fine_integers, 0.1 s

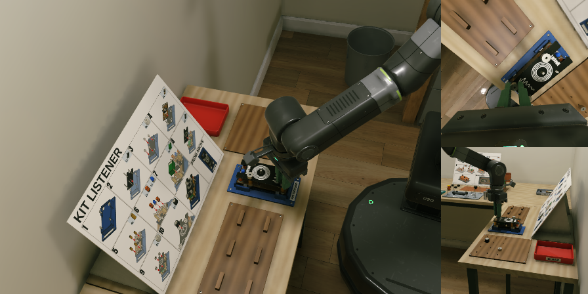R 366 -423 66, 0 0 -100, -57 -82 0, 14. Camera 978 -239 995, -55 -31 -78, -41 91 -8
36590,-42311,6565,-29974,9397,29,1405

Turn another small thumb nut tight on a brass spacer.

36660,-42244,6592,-29977,9350,38,2905
